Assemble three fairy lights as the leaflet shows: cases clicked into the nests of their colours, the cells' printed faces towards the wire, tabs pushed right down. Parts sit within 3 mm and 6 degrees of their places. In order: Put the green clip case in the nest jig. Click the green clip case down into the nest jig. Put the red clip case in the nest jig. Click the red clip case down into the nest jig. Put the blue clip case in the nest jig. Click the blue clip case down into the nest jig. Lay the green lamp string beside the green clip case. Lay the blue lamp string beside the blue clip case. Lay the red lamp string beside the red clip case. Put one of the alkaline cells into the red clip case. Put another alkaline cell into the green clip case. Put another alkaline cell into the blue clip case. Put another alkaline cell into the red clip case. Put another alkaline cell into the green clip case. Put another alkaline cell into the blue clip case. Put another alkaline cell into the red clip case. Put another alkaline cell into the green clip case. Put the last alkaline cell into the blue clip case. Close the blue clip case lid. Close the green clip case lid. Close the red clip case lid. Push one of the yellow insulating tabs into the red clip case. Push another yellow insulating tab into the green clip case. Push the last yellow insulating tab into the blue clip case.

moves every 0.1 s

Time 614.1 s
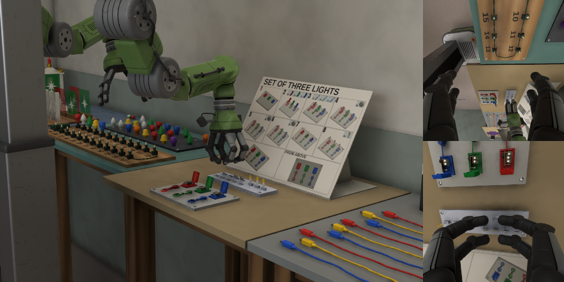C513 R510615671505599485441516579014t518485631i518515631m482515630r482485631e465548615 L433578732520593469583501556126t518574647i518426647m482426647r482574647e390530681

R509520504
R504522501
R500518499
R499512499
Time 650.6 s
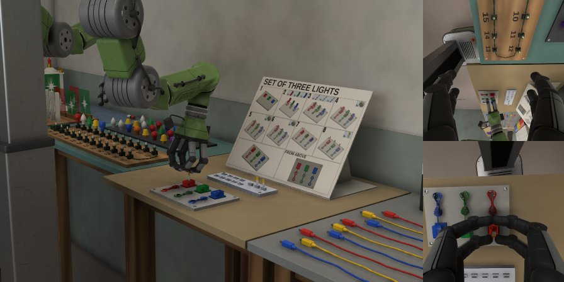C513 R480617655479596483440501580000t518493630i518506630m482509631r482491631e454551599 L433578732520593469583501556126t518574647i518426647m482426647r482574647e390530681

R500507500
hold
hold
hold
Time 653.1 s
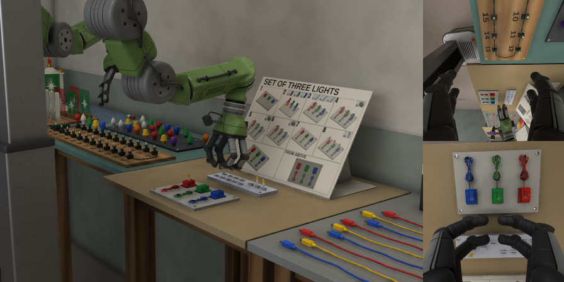C513 R509613651483598487440500580013t518485631i518515631m482515631r482485631e462549605 L433578732521593469583501556126t518574647i518426647m482426647r482574647e390530681

R547500492502499497500
R538501493
R529502495501500498500
R517505497
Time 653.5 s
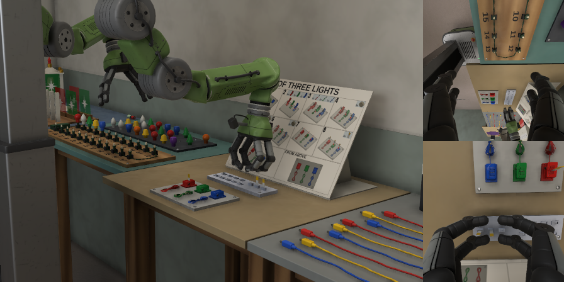C513 R524614649485598489440500580013t518485631i518515631m482515631r482485631e471548609 L433578732520593469583501556126t518574647i518426647m482426647r482574647e390530681

R508508498
R501506499
R500502499
hold
hold
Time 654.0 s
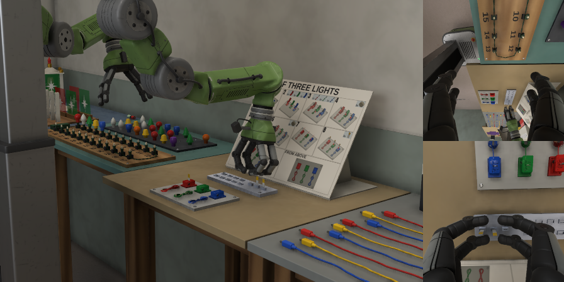C513 R525616649486598489440500580013t518485631i518515631m482515631r482485631e472548610 L433578732520593469583501556126t518574647i518426647m482426647r482574647e390530681

R499502500
R500505501
R500505501
R500504501501500499500
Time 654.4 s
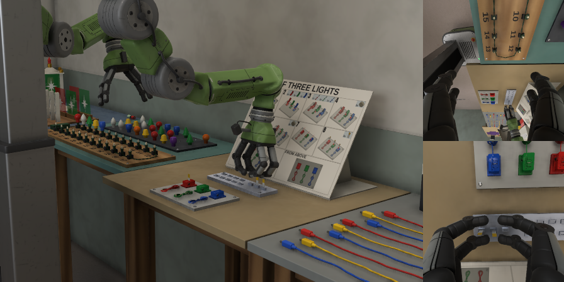C513 R525618649486598489440500580013t518485631i518515631m482515631r482485631e473548610 L433578732520593469583501556126t518574647i518426647m482426647r482574647e390530681

R500503500
hold
hold
hold
Rt500505500i500495500m500495500r500505500
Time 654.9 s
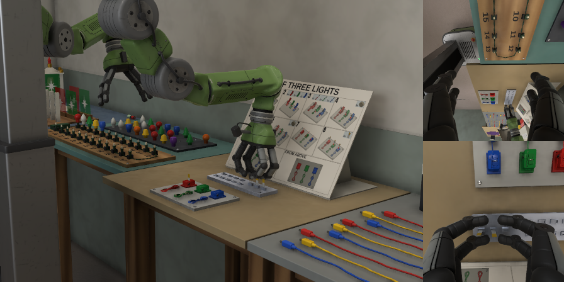C513 R525619649486599490440500580013t518485631i518515631m482515631r482485631e472548610 L433578732520593469583501556126t518574647i518426647m482426647r482574647e390530681

hold
Rt500505500i500495500m500495500r500505500
Rt500504500i500495500m500495500r500505500
Rt500504500i500495500m500495500r500505500
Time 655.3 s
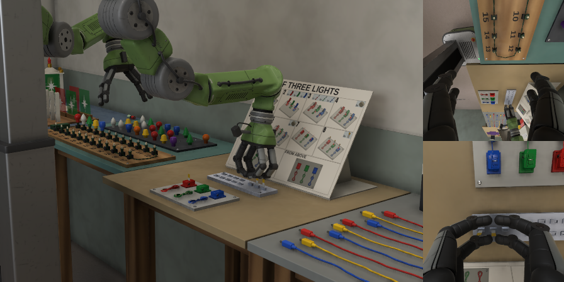C513 R525619649486599490440500580002t518491631i518509631m482509631r482491631e472548610 L433578732520593469583501556126t518574647i518426647m482426647r482574647e390530681

Rt500504500i500495500m500499500r500501500
Rt500500499i500498499m500497498r500503498
Rt500500498i500497497m500495497r500504497
R499497499
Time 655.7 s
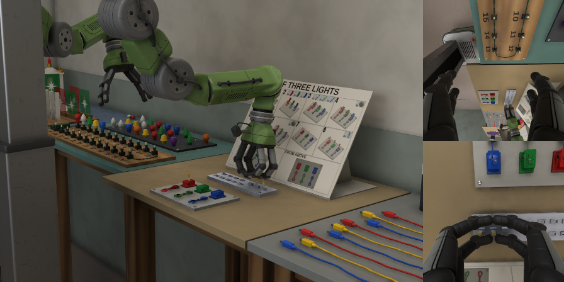C513 R525619649486599490440500580000t518492630i518506631m482509632r482491631e472548610 L433578732520593469583501556126t518574647i518426647m482426647r482574647e390530681

R499493499i500498498
R499489500
R500485500
R497483499
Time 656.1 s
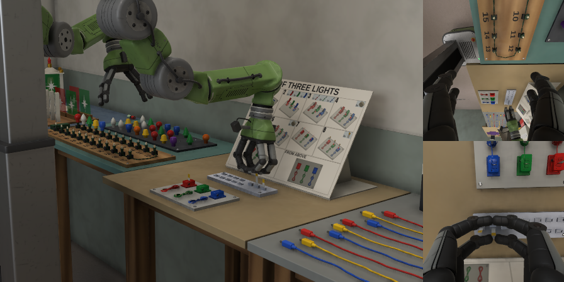C513 R525614650487599490440500580000t518492630i518506630m482509632r482491631e472547609 L433578732520593469583501556126t518574647i518426647m482426647r482574647e390530681

R491484497
R481489496501500500500
R473494494502500500500
R462499492503500501500
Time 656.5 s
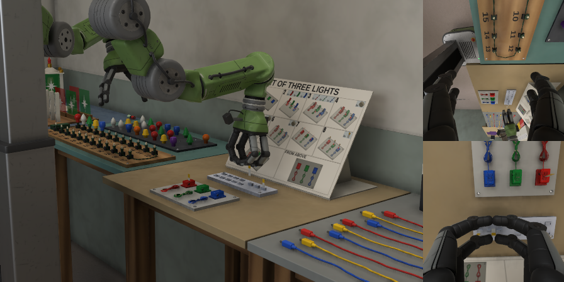C513 R519610648487599491440499580000t518492630i518506630m482509632r482491631e466549606 L433578732520593469583501556126t518574647i518426647m482426647r482574647e390530681

R453500491504500501500
R449500490504500500500
R451500490504500500500
R458502492503501501500
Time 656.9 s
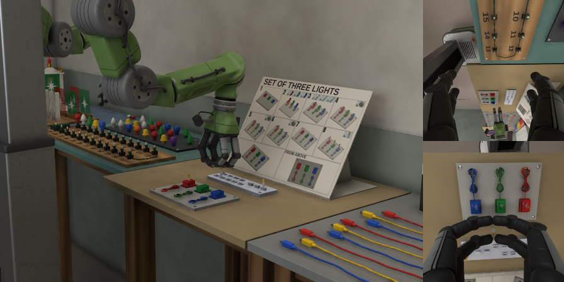C513 R499610645487599497440495580000t518492630i518506630m482509632r482491631e451551594 L433578732520593469583501556126t518574647i518426647m482426647r482574647e390530681

R468505494502501501500
R479508495502500501500
R489510497
R496509499
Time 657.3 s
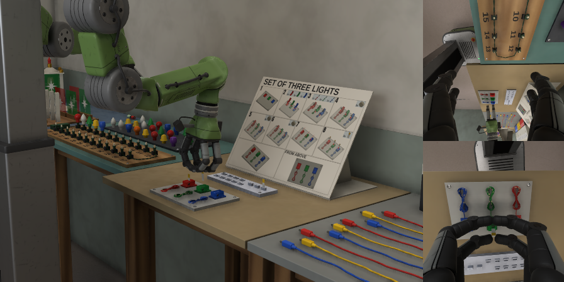C513 R489613643486599500440492580000t518492630i518506630m482509632r482491631e445551587 L433578732520593469583501556126t518574647i518426647m482426647r482574647e390530681

hold
hold
hold
hold
R500500500499501500500
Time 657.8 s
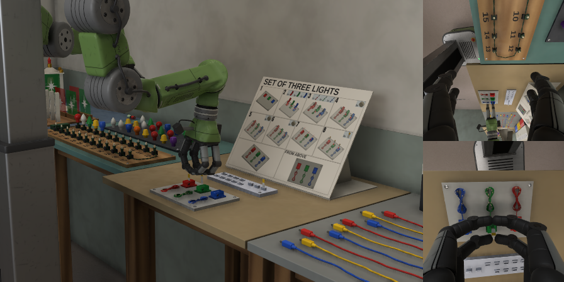C513 R489614643486599500440492580000t518492630i518506630m482509632r482491631e445551587 L433578732520593469583501556126t518574647i518426647m482426647r482574647e390530681

R501500500497501501500
R501500500496501501500
R501500500496501501500
R500500500496501501500
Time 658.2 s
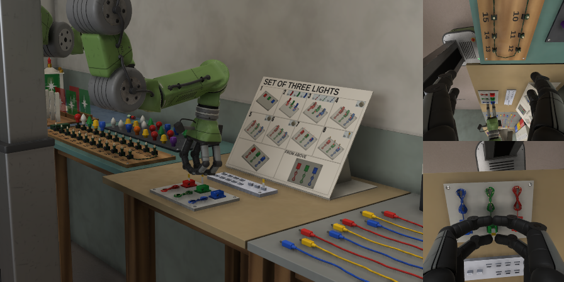C513 R489615644485599495442495581000t518492630i518506630m482509632r482491631e447551590 L433578732520593469583501556126t518574647i518426647m482426647r482574647e390530681

R500500500497501500500
R499500500498500500500
hold
hold
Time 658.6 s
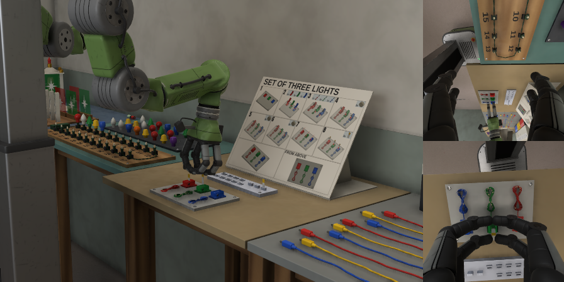C513 R489615644484598492442498582000t518492630i518506630m482509632r482491631e448551591 L433578732520593469583501556126t518574647i518426647m482426647r482574647e390530681

hold
R500501499
R500502499
R499503499
R499503499
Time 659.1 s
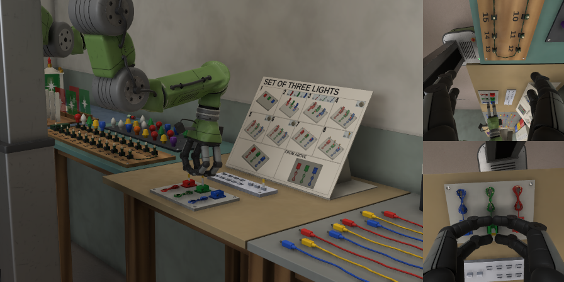C513 R489616644484598492442497582000t518492630i518506630m482509632r482491631e448551591 L433578732520593469583501556126t518574647i518426647m482426647r482574647e390530681

hold
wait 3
R500501499
R500503499
R500504499
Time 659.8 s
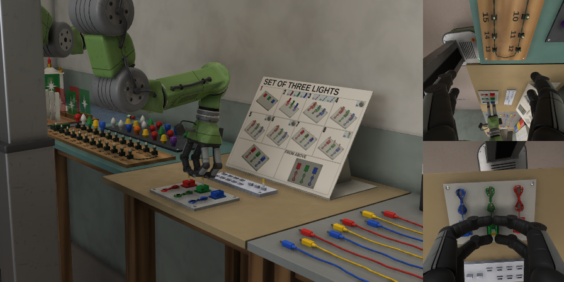C513 R489617644484598492442498582000t518492630i518506630m482509632r482491631e448552591 L433578732520593469583501556126t518574647i518426647m482426647r482574647e390530681

R500505500
R500505500
R499505499
hold
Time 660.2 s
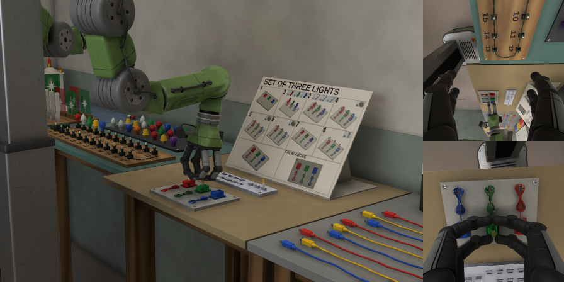C513 R490619644484598492442497582000t518492630i518506630m482509632r482491631e448552591 L433578732520593469583501556126t518574647i518426647m482426647r482574647e390530681

hold
hold
Ri500499500m500496498r500504498
Rt500497500i500503500m500500498r500500498
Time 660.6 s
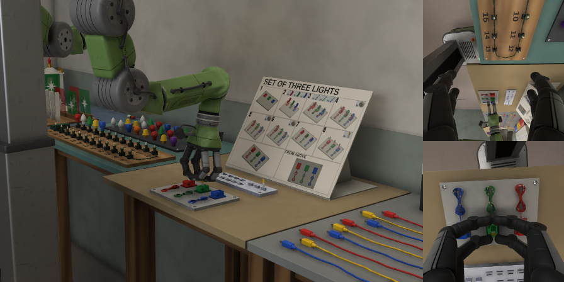C513 R489619644484598492442497582000t518492630i518506630m482509632r482491631e448552591 L433578732520593469583501556126t518574647i518426647m482426647r482574647e390530681

Rt500494501i500507501m500504499r500496500
Rt500494501i500508501m500505500r500495500
Rm500505500r500495500
Rt500498500
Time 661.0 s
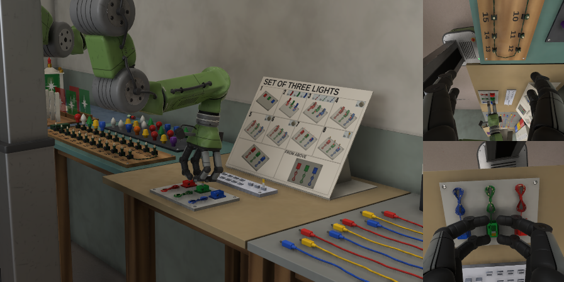C513 R490619644484598492442498582012t518486631i518514631m482514631r482486631e448552591 L433578732520593469583501556126t518574647i518426647m482426647r482574647e390530681

hold
hold
R500497499
R500491499
R501486500
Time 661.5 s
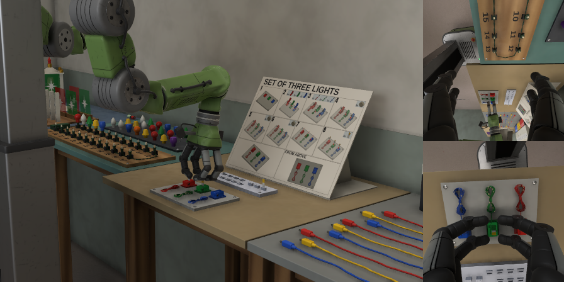C513 R490617644484598492442498581013t518485630i518514631m482515630r482485630e448552591 L433578732520593469583501556126t518574647i518426647m482426647r482574647e390530681

R502485500
R508489499
R515495499
R525498499
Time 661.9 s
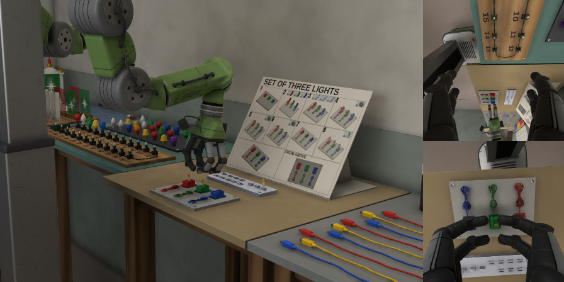C513 R494613644484598492442497582013t518485630i518514631m482515630r482485630e451551594 L433578732521593469583501556126t518574647i518426647m482426647r482574647e390530681

R533499500499499500500
R541500499499499499500
R548500499499499499500
R549499499499499499500
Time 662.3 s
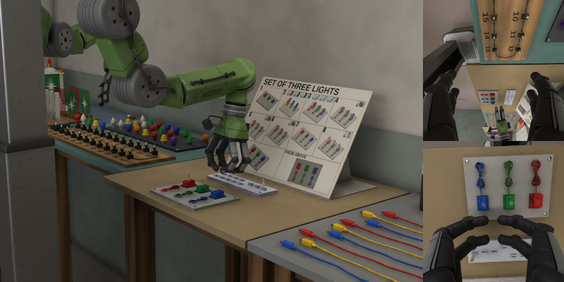C513 R509613644484598491441498581013t518485630i518514631m482515630r482485630e459550601 L433578732520593469583501556126t518574647i518426647m482426647r482574647e390530681

R546499499
R538500499500499498500
R530501499500499498500
R519504499
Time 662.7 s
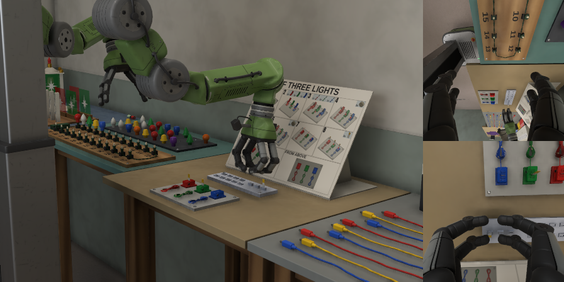C513 R526614643485598490440499580013t518485630i518514631m482515630r482485630e471548607 L433578732520593469583501556126t518574647i518426647m482426647r482574647e390530681

R510507500
R503507500
R500503500
hold
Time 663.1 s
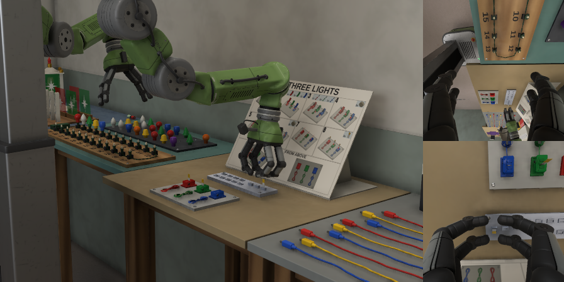C513 R529616644486598490440500580013t518485630i518514631m482515630r482485630e473548608 L433578732520593469583501556126t518574647i518426647m482426647r482574647e390530681

hold
hold
R499502499
R499505499
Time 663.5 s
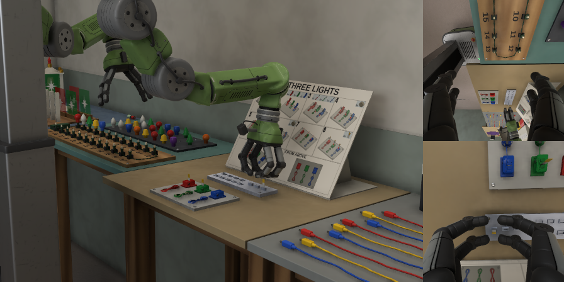C513 R529617643486599490440500580013t518485630i518514631m482515630r482485630e473548608 L433578732520593469583501556126t518574647i518426647m482426647r482574647e390530681

R499506499
R499505499
hold
hold
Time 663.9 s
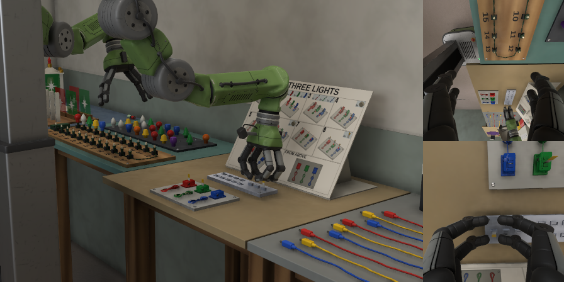C513 R529619643486599490440500580013t518485630i518514631m482515630r482485630e473548608 L433578732520593469583501556126t518574647i518426647m482426647r482574647e390530681

hold
Rt500506500i500494499m500495500r500505500
hold
Rt500505500m500495500r500505500
Rt500504500i500495500m500495500r500505500
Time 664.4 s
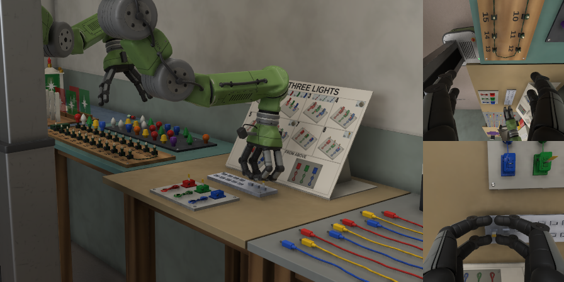C513 R529619643486599490440500580001t518491631i518509630m482510631r482490630e473548608 L433578732520593469583501556126t518574647i518426647m482426647r482574647e390530681

Rt500503500i500495500m500495500r500505500
Rt500504500m500500499r500501500
Rt500500499i500498499m500497498r500503498
Rt500500498i500498498m500496497r500504497
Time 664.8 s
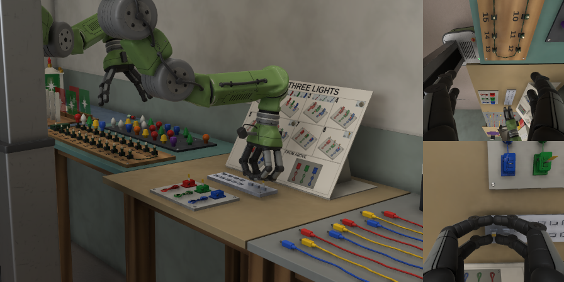C513 R529619643486599490440500580000t518493631i518506631m482510631r482491631e473548608 L433578732520593469583501556126t518574647i518426647m482426647r482574647e390530681

R499498499
R499494499m500496498
R500489500
R500485500
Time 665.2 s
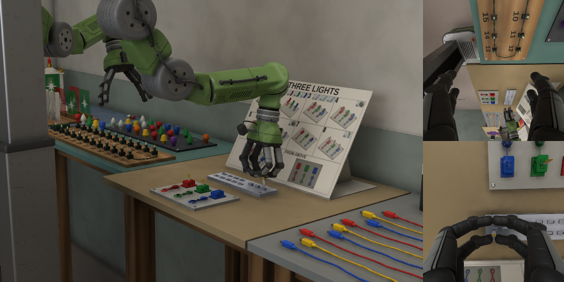C513 R529616643486599490440500580000t518492630i518506630m482510631r482491631e473548608 L433578732520593469583501556126t518574647i518426647m482426647r482574647e390530681

R497484498
R492484496499500501500
R486487494
R478493491498500502500
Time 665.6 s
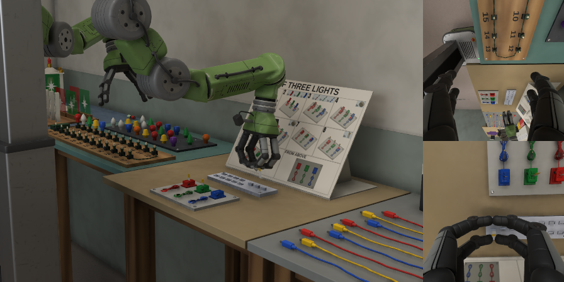C513 R525610642486598489440500580000t518492630i518506630m482510631r482491631e470548606 L433578732520593469583501556126t518574647i518426647m482426647r482574647e390530681

R468498486498500503500
R460500483497500504500
R457500482497500504500
R459499483497500504500
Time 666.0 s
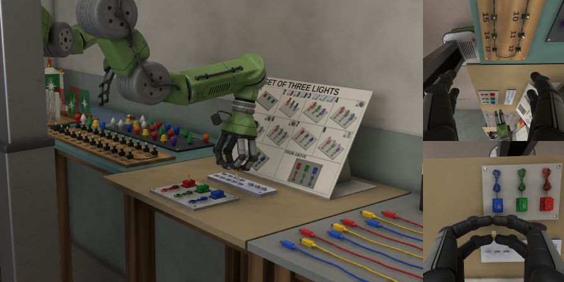C513 R509610635481597486440500580000t518492630i518506630m482510631r482491631e459549600 L433578732520593469583501556126t518574647i518426647m482426647r482574647e390530681

R465501485497500503500
R473504488498500503500
R482507492
R491510496
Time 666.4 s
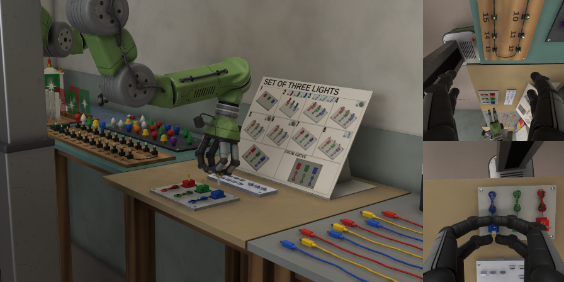C513 R499612631478596483440500580000t518492630i518506630m482510631r482491631e452549594 L433578732520593469583501556126t518574647i518426647m482426647r482574647e390530681

R497509498
hold
hold
hold
R499501499
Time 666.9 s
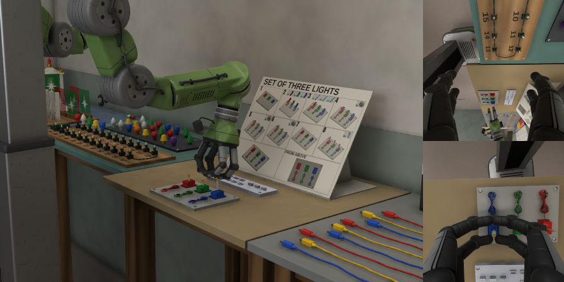C513 R498614631478596483440500580000t518492630i518506630m482510631r482491631e451550594 L433578732520593469583501556126t518574647i518426647m482426647r482574647e390530681

R499503500
R500504500
R500503499
hold
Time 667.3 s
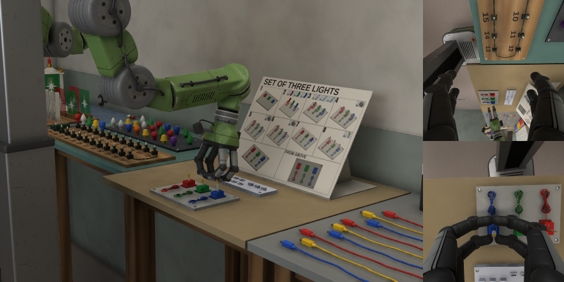C513 R498615631478596483440500580000t518492630i518506630m482510631r482491631e451550594 L433578732520593469583501556126t518574647i518426647m482426647r482574647e390530681

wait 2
R499501500
R499503500
R500504499
R500505499
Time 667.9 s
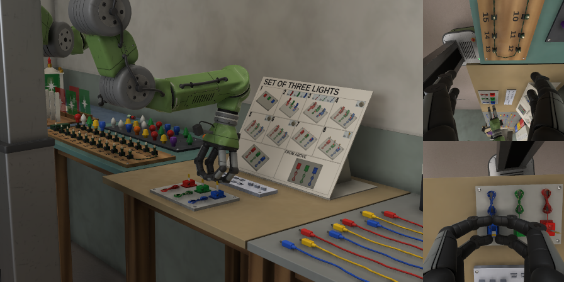C513 R498616631478596483440500580000t518492630i518506630m482510631r482491631e451551594 L433578732520593469583501556126t518574647i518426647m482426647r482574647e390530681

R499505499
R499505499
hold
hold
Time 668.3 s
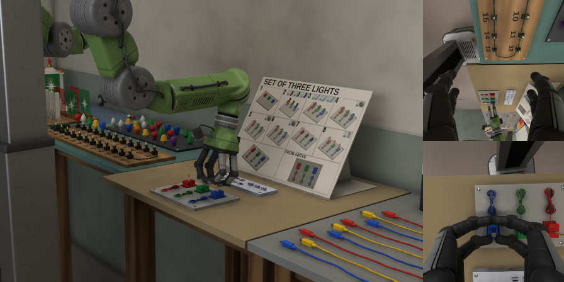C513 R498618631478596483440500580000t518492630i518506630m482510631r482491631e451551594 L433578732520593469583501556126t518574647i518426647m482426647r482574647e390530681

hold
hold
hold
hold
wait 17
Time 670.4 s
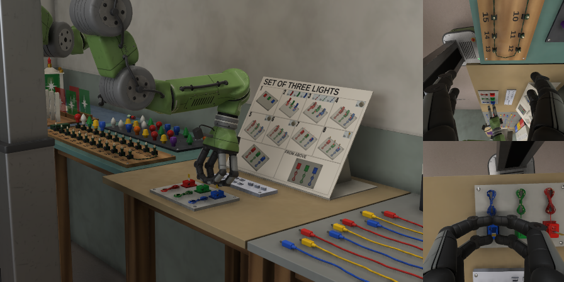C513 R498618631478596483440500580000t518492630i518506630m482510631r482491631e451551594 L433578732520593469583501556126t518574647i518426647m482426647r482574647e390530681

hold
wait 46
Rt500499500i500501499m500498498r500502498
Rt500496500i500505500m500502499r500498499
Rt500494501i500508501m500505500r500495500
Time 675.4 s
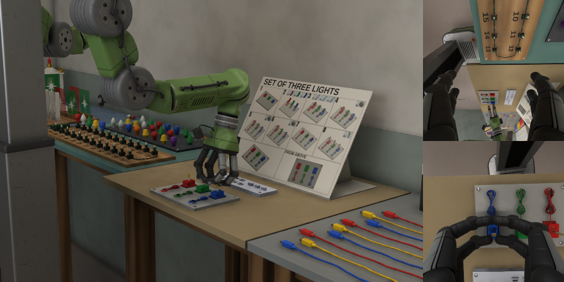C513 R498618631478596483440500580003t518490630i518508630m482510630r482490630e451551594 L433578732520593469583501556126t518574647i518426647m482426647r482574647e390530681

Ri500507501r500494500
Rt500497501i500505501
Rr500498500
Rt500499500
R500499500
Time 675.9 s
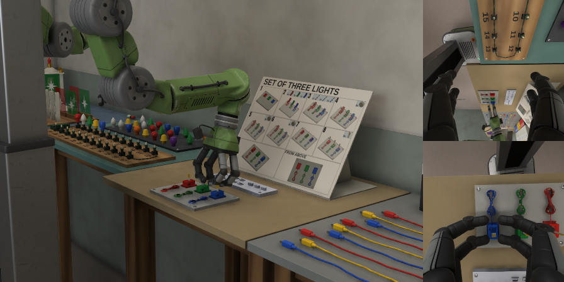C513 R498618631478596483440500580013t518486631i518515631m482514631r482485630e451551594 L433578732520593469583501556126t518574647i518426647m482426647r482574647e390530681

R500495500
R500489500
R499483499
R499479499
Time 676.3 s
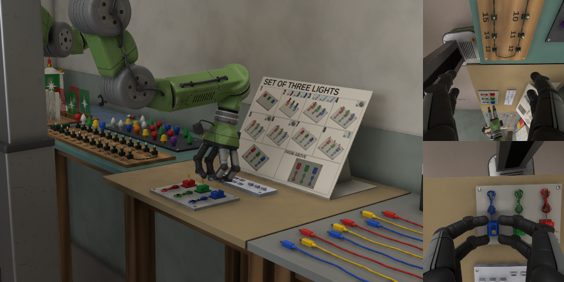C513 R498614631478596483440500580013t518485631i518515631m482514631r482485630e451550594 L433578732520593469583501556126t518574647i518426647m482426647r482574647e390530681

R499481499
R500487499
R500493499
hold
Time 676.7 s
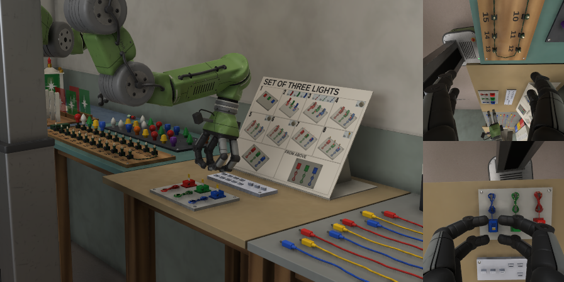C513 R498608631478596483440500580013t518485631i518515631m482514631r482485630e451549594 L433578732520593469583501556126t518574647i518426647m482426647r482574647e390530681

hold
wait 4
R499500499
hold
hold
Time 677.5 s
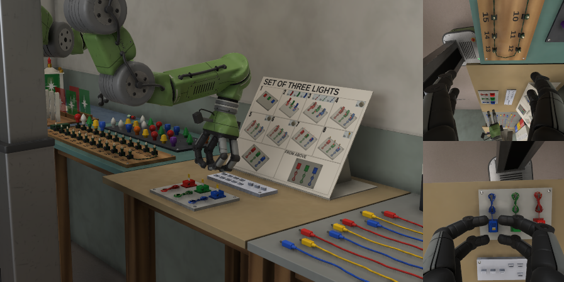C513 R498608631478596483440500580013t518485631i518515631m482514631r482485630e451549594 L433578732520593469583501556126t518574647i518426647m482426647r482574647e390530681

hold
R499493500t500495500i500505500m500505500r500495501
R497486500501500499500t500489501i500510500m500511500r500490501
R493477502504500495500t500485501i500515500m500515500r500485500
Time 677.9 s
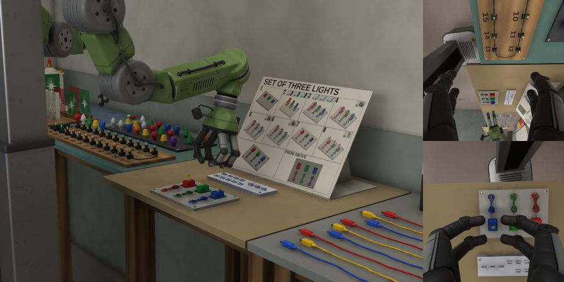C513 R497603631481597485440500580033t518475632i518524631m482524631r482476631e449547592 L433578732520593469583501556126t518574647i518426647m482426647r482574647e390530681

R488471505507500491500t500485503i500517505m500517505r500483505
R485469507509500488500t500487507i500514508m500514508r500486508
R484473507509500488500
R487480505508500490500i500504503m500504503r500496503
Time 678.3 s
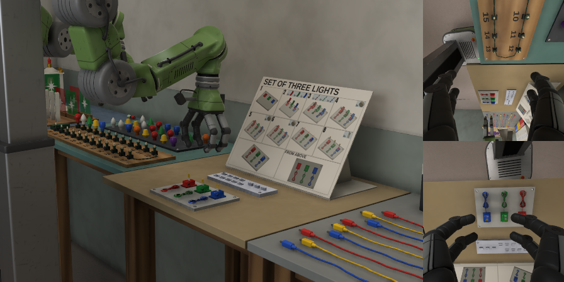C513 R492593634496600496440501580059t519462638i518537638m482538638r482462639e442547585 L433578732520593469583501556126t518574647i518426647m482426647r482574647e390530681

R491487503506500493500
R496494501
hold
R500499500
